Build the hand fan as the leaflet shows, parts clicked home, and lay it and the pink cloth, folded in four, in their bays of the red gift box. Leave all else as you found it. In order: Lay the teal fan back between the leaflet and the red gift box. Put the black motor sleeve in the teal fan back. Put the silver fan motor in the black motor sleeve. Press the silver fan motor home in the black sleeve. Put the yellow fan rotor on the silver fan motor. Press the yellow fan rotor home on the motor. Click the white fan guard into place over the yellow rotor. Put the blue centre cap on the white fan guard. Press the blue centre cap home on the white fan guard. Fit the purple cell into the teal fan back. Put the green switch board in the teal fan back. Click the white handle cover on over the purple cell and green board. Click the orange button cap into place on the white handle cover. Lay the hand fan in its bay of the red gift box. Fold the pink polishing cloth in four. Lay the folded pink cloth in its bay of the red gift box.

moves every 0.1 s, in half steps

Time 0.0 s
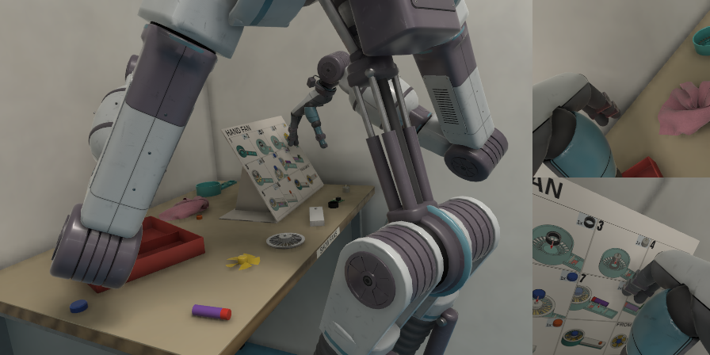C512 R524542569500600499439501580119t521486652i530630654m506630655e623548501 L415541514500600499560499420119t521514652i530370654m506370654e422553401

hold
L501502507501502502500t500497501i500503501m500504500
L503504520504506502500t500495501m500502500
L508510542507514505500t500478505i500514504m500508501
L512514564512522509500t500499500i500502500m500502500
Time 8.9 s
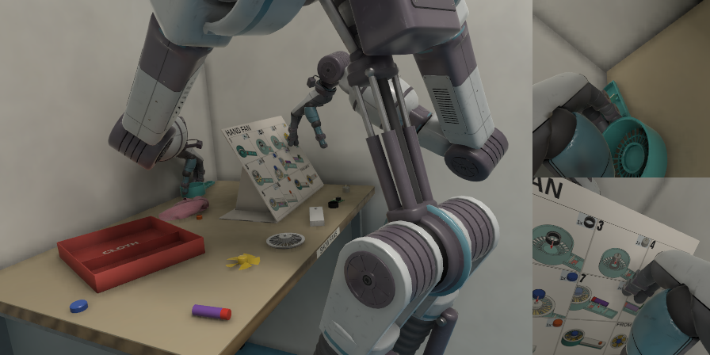C512 R524542570500600499439501580119t521486652i530630654m506630655e623548501 L419580614483598505472500404086t522494654i530387655m506389654e424518475

L512464493e483498491
L517456489e479498489
L520452487
L521452488
L520460490
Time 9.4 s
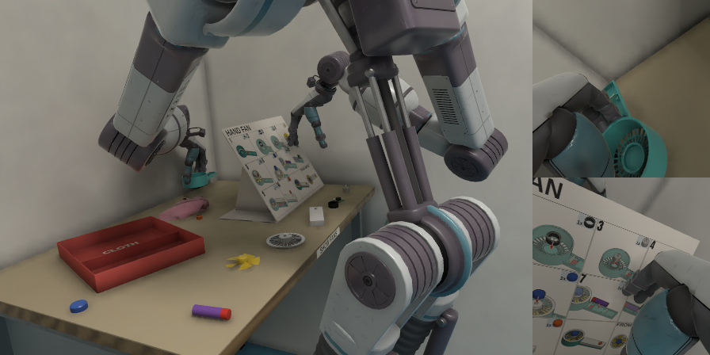C512 R524541570500600499439501580119t521486652i530630654m506630655e623548501 L424569611483598505473500404086t522494654i530387655m506389654e419518472

L514472492
L506486495
L503494500
hold
hold
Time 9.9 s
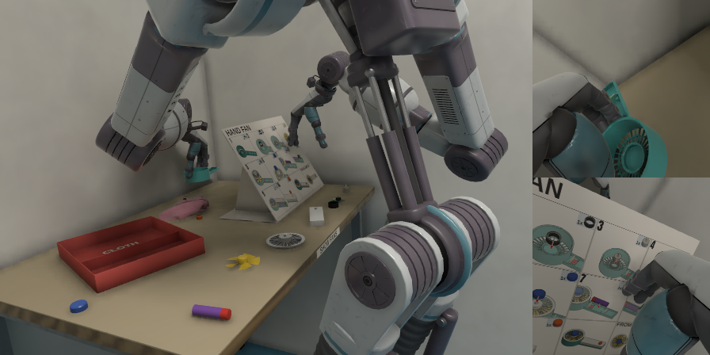C512 R524542570500600499439501580119t521486652i530630654m506630655e623548501 L426565610483598505473500404086t522494654i530387655m506389654e419518471

hold
L499498486500496500500
L500496467498490501500
L499494440496482501500
L503492419496476501500
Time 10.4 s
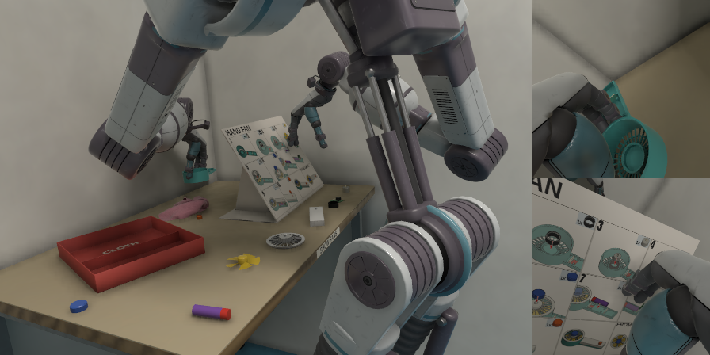C512 R524542570500600499439501580119t521486652i530630654m506630655e623548501 L426564602483598502481499402086t522494654i530387655m506389654e416521466

L499488399494470499500
L501488388494466499500
L498484384493466501500
L500482383493468501500
L497474386492472499500e473518427
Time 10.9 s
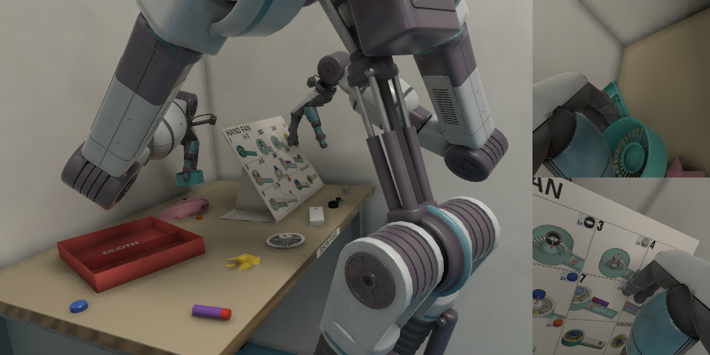C512 R524542570500600499439501580119t521486652i530630654m506630655e623548501 L426560574483598494509495401086t522494654i530387655m506389654e410531446

L494468385492476499500
L489458389493478501500
L492456389493482498500
L490452391493484498500
L490452391493484498500
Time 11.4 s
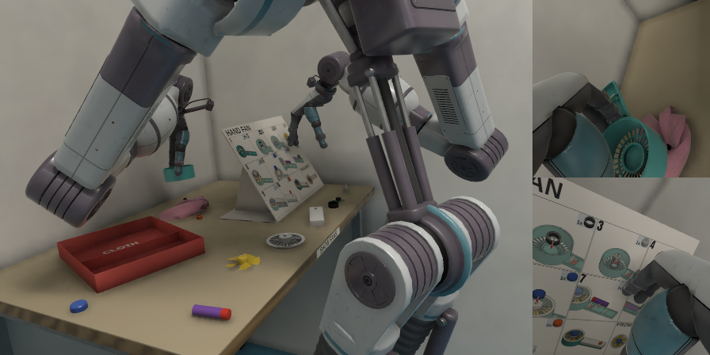C512 R524542570500600499439501580119t521486652i530630654m506630655e623548501 L424549545486598488525492404086t522494654i530387655m506389654e403533428

L492456392492484499500
L494458392494484499500
L506474401496482501500e484500444
L525494412497482500500
L549522426500482500500
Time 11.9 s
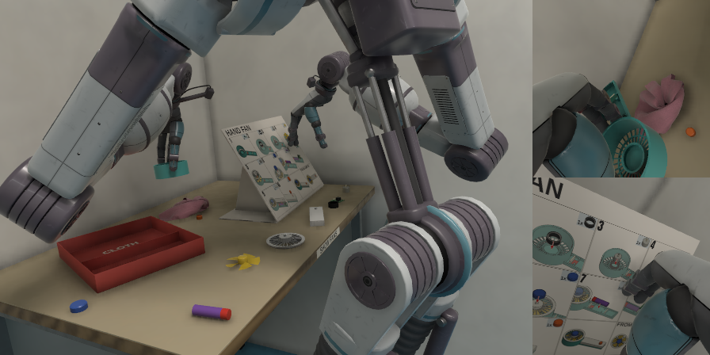C512 R524542569500600499439501580119t521486652i530630654m506630655e623548501 L426543521488598484539490409086t522494654i530387655m506389654e399534412

L567542437501484502500
L581560444504484505500
L585564449505482503500
L587568449505482503500e553544464
L587566449505484503500
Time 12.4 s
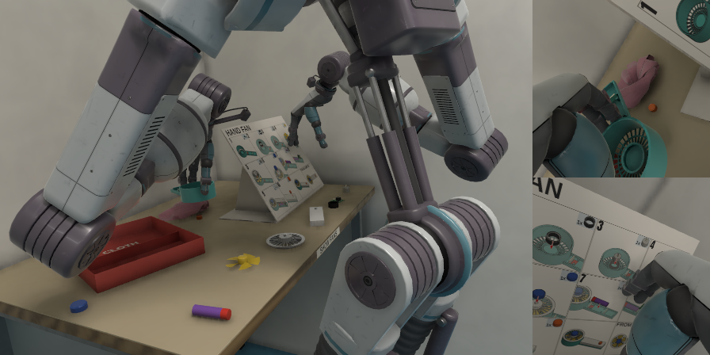C512 R524541570500600499439501580119t521486652i530630654m506630655e623548501 L446558507488598488553496415086t522494654i530387655m506389654e411545401

L587564452507484505500
L583564453504484505500
L572556459502486503500e554534475
L562548466500488500500e544526481
L544534475500492500500
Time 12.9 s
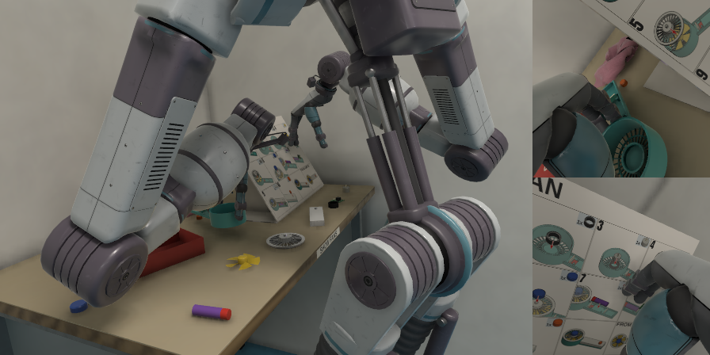C512 R524541569500600499439501580119t521486652i530630654m506630655e623548501 L465572496487599489563500423086t522494654i530387655m506389654e425554393

L528522483498494501500
L512512493
L506504498499500498500
hold
hold
hold
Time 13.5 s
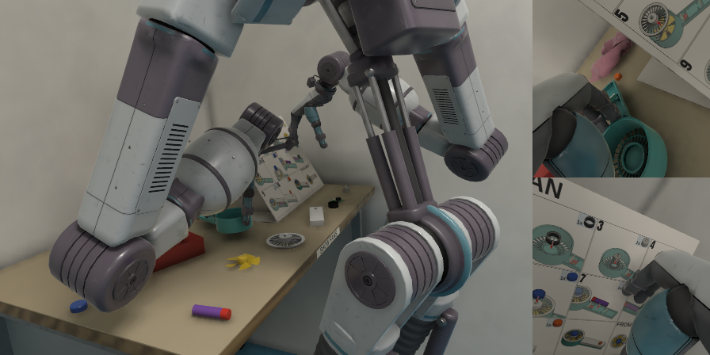C512 R524542570500600499439501580119t521486652i530630654m506630655e623548501 L468574495487598489564500423086t522494654i530387655m506389654e428556392

L498504501500496500500
L498508501500492500500t499486500i499510501m501506500
L500516500500488500500
L500520500500484500500
L500524500500484500500
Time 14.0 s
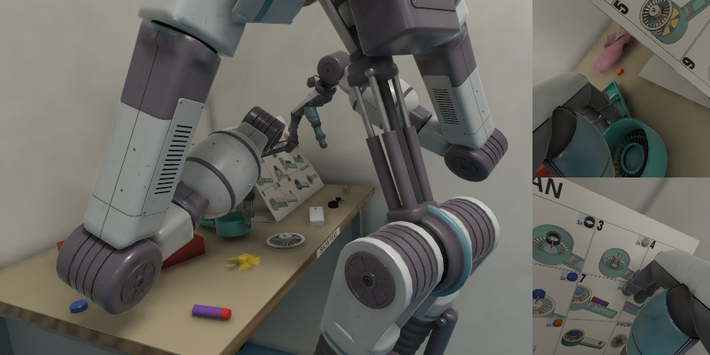C512 R524542570500600499439501580119t521486652i530630654m506630655e623548501 L467576495488598488570500429086t521494654i530387655m506389655e431557392

L500520500500486500500
L498516501501492502500
L498512501
L500510500
hold
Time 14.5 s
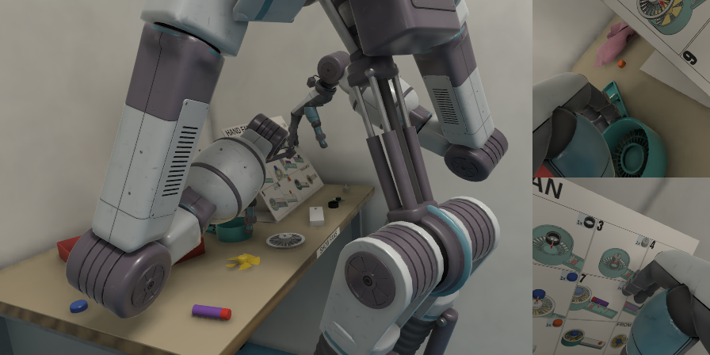C512 R524541569500600499439501580119t521486652i530630654m506630655e623548501 L467580495488598487575501433086t521494654i530388655m506389654e434559391

L500506500t501485500
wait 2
L499502498
L499500498t502488500i500508500m500505499
L499500498t500496500i500503500m500502500
Lt499500500i500499500m500499500
Lt499500500
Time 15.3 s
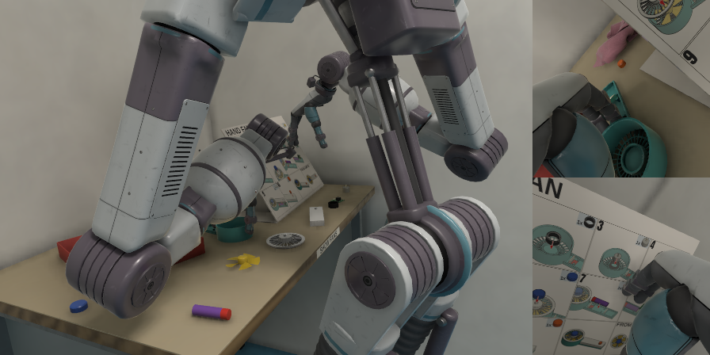C512 R524542570500600499439501580119t521486652i530630654m506630655e623548501 L467580495488598487575500433088t521496653i530387655m506389654e434559391

Lt499500500i500499500m500499500
Lt500501500i500499500m500499500
Lt500503500i500497500m500496500
Lt500508500i500493500m500491500
Lt501509500i500491500m500490500
Li500494500
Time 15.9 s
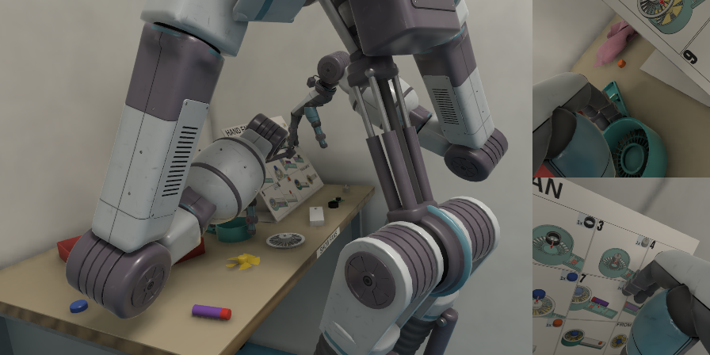C512 R524542570500600499439501580119t521486652i530630654m506630655e623548501 L467580495488598487575500433108t521506653i530377655m506378654e434559391

Li500499500
Lt500501500
L500498500
L500490500e495498509
L500478500e493498513
L494464499e491496515
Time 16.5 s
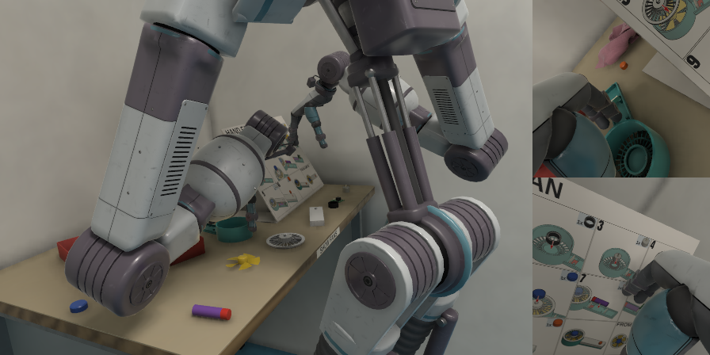C512 R524542570500600499439501580119t521486652i530630654m506630655e623548501 L467577495488598487575500433110t521507653i530377655m506377654e433558393

L485454497e486492511
L464452490502504499500
L442458484500506497500
L416470477502508496500
L399480475503508498500e425450427
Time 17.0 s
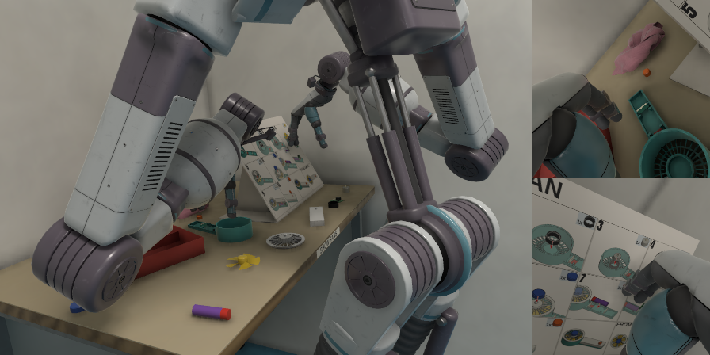C512 R524542570500600499439501580119t521486652i530630654m506630655e623548501 L454567492490599489572500430110t521507653i530377655m506376654e424553388

L391486471503508498500e416436413
L388486471505510496500e420428411
L388486471505510496500e424420407
L388488471505510496500e430412408
L389486472505510496500e435404411
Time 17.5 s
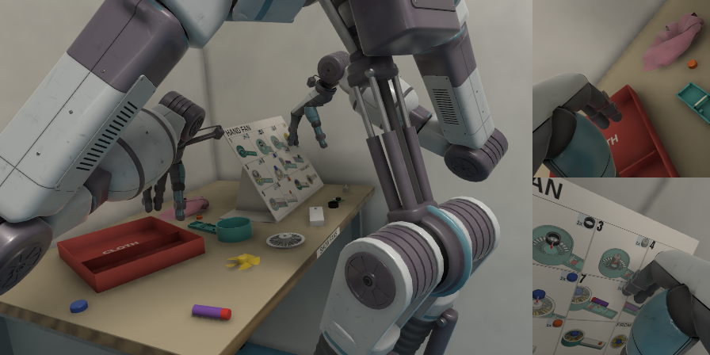C512 R524541570500600499439501580119t521486652i530630654m506630655e623548501 L428564485492599492566500425110t521507653i530377655m506376654e404535366

L388488471505510496500e442398413
L388488471505510496500e447392417
L389484472505508496500e452388423
L389488472505508496500
L389488472505510496500
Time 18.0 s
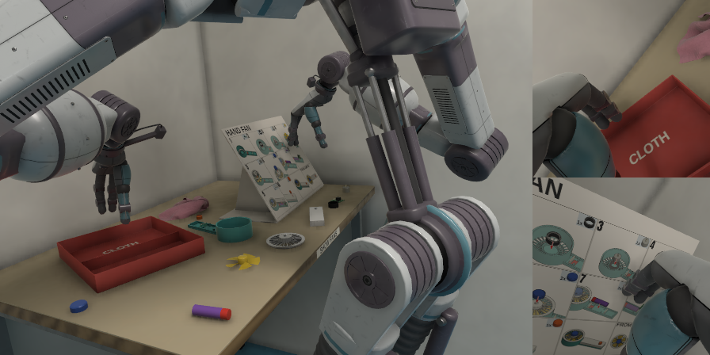C512 R524542569500600499439501580119t521486652i530630654m506630655e623548501 L398561478495600496559500419110t521507653i530377655m506376654e391508347

L388490471503510495500
L388492471503510495500
L387496472505510496500
L389498472503508498500
L397498476503508498500
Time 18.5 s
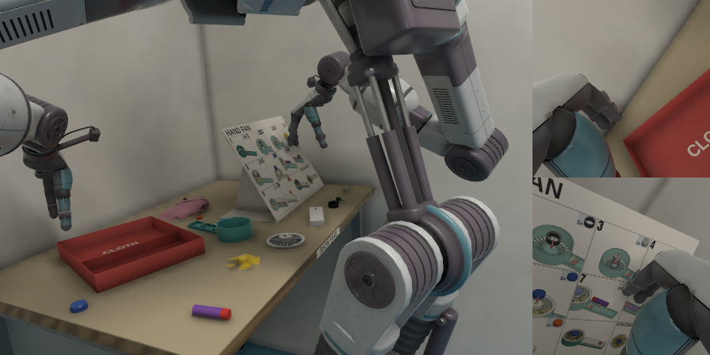C512 R524542569500600499439501580119t521486652i530630654m506630655e623548501 L370559471498600499551500414110t521507653i530377655m506376654e385483336

L411498478503508498500
L434498483503506498500
L456500489
hold
L494500499500500500500
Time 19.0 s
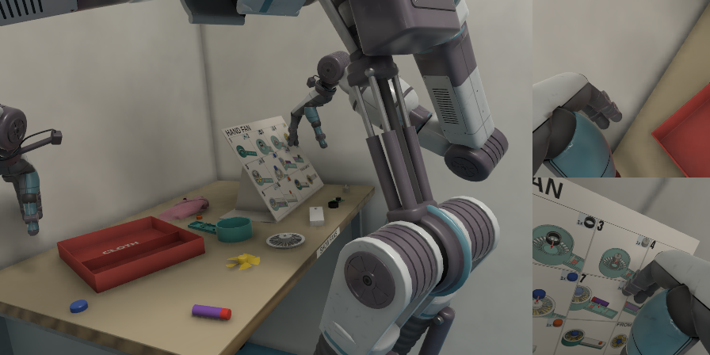C512 R524542569500600499439501580119t521486652i530630654m506630655e623548501 L357559468500600500548500412110t521507653i530377655m506376654e384474334

hold
L500500500
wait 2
B499500499
B493499492
B481497477
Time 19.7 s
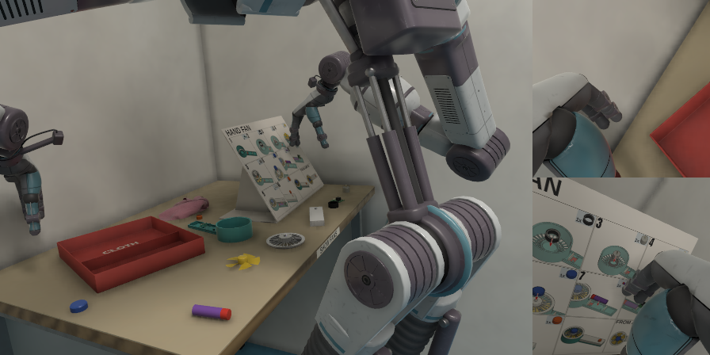C512 R527542569500600499441501580119t521486652i530630654m506630655e624548500 L359560469500600500547500412110t521507653i530377655m506376654e384474335

B466495460
B453493445
B444492434
B438492427
B436492424
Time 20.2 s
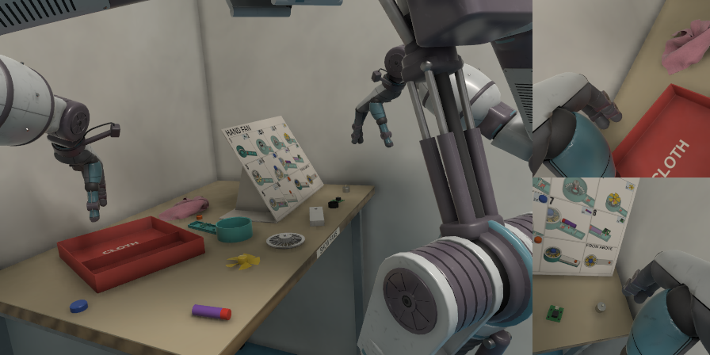C512 R577542547500600499459501591119t521486652i530630654m506630655e654548463 L391559485500600500527500404110t521507653i530377655m506376654e386475347

B438492427
B444493433
B453494444
B465495458
B479497475
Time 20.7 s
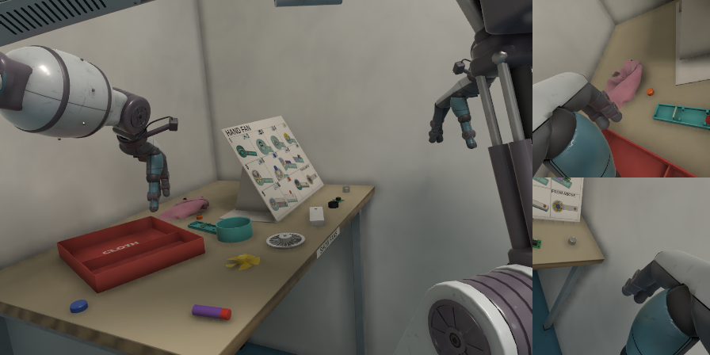C512 R617541516499600500478500598119t521486652i530630654m506630655e678548415 L423559493500600500507501400110t521507653i530377655m506376654e391475361

hold
hold
hold
hold
hold
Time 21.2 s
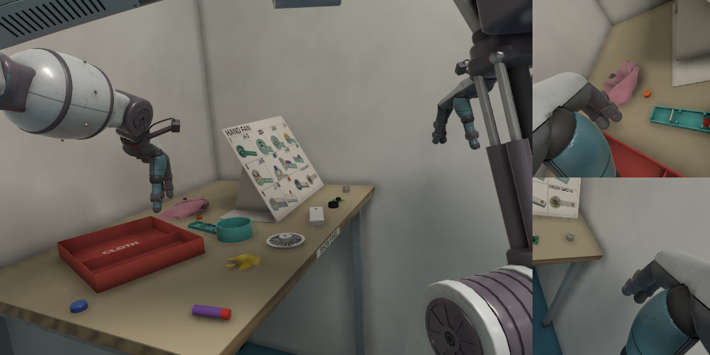C512 R618542516500600499479501598119t521486652i530630654m506630655e679548412 L424560494500600500507500400110t521507653i530377655m506376654e392474362

hold
hold
hold
hold
hold
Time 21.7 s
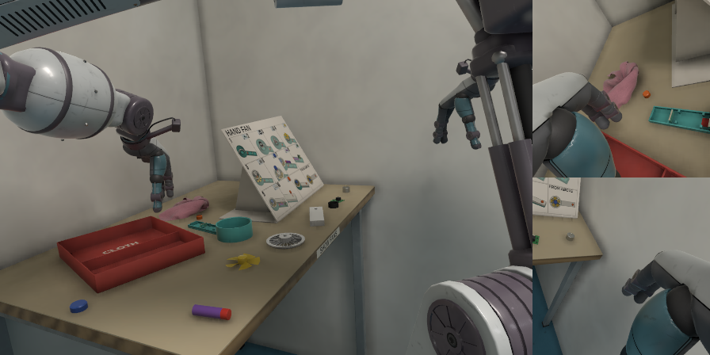C512 R618542516500600499479501598119t521486652i530630654m506630655e679548412 L424559494500600500507500400110t521507653i530377655m506376654e392474361

hold
Li499499500m500505500
Lt501502499i497497499m500524494
Lt500505499i494495498m501554474
Lt500506499i493495498m502559448
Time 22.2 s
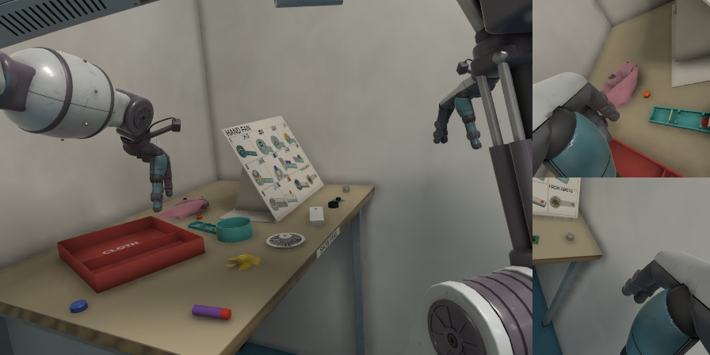C512 R618542516500600499479501598119t521486652i530630654m506630655e679548412 L424559494500600500507500400094t521511652i525373654m507421637e392474361

Lm502537451
Lm501513472
Lm501503491
Lm500501494
hold
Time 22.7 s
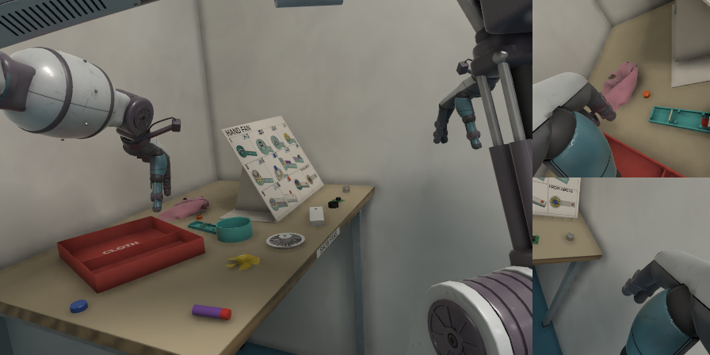C512 R618542516500600499479501598119t521486652i530630654m506630655e679548412 L424559494500600500507500400085t521513652i522371653m508445594e392474361

hold
hold
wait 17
L513498500t500495501i500508502
L531496501500498500500t500492501i500511502
L558494503500496500500t500490501i500512501
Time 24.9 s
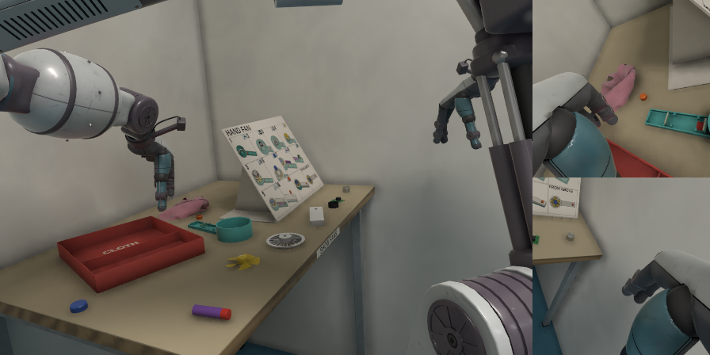C512 R618542516500600499479501598119t521486652i530630654m506630655e679548412 L428559494500600500508500400073t521507653i522380655m508445593e392476362

L579490504500494500500t500490500i500511500
L598488505500492500500t500489500i500510500
L608486504500492500500t500489500i500510500
L615488504500492500500t500489500i500510500
L616486505498492501500t500489500i500510500
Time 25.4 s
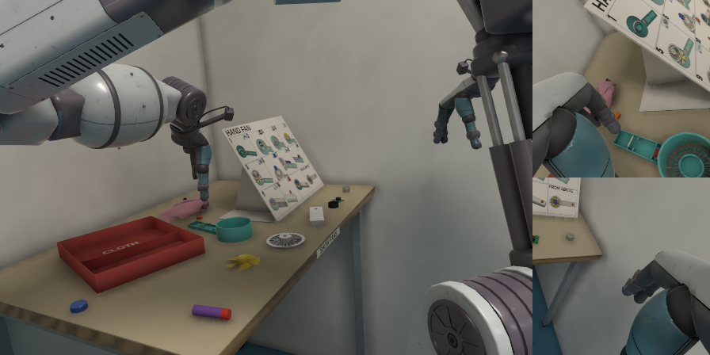C512 R618542516500600499479501598119t521486652i530630654m506630655e679548412 L451556495500600501514501401050t521491653i522396655m508445593e397495367

L616488508498492501500t500489500i500511500
L614488512500494500500t500490500i500505500
L612496519499494498500t500492500i500505500
L605504530t500501500e565590583
L601516545498498501500t501496499i501510499m500500498e572582591
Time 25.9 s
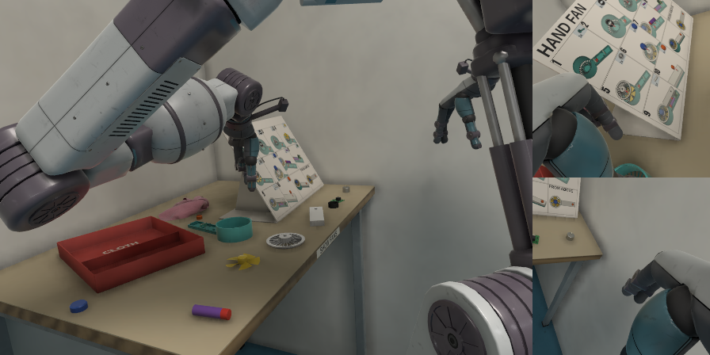C512 R618542516500600499479501598119t521486652i530630654m506630655e679548412 L481554500500600500519500402033t521480653i522407655m508445593e412520385

L594522556t500499500i500502500m501500500e576574590
L595526563500498500500t500497500i500502500m500500501e580568589
L593530564i499497500
L593528564
L591528564
